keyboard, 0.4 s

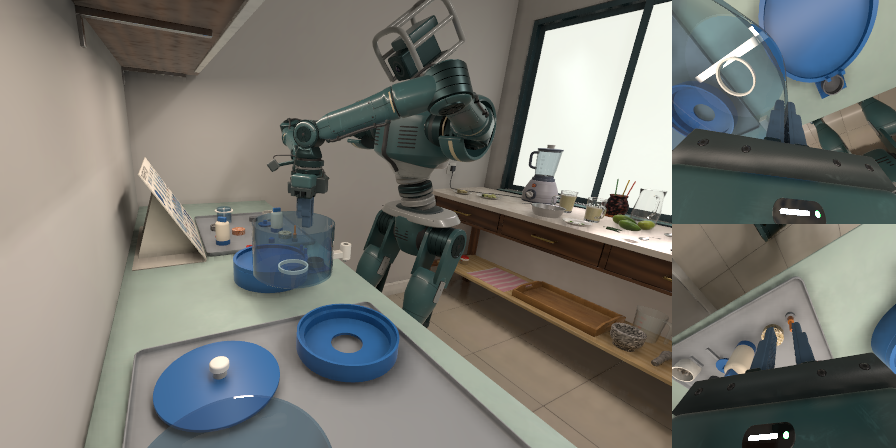R -113 303 1129, 0 100 1, 23 1 -97, 23. L -58 225 768, 0 100 1, 24 -1 97, 3. Base. Camera 407, 2 28 96, 100 -6 0

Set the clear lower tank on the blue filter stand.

L> a46 w86 q1 x3
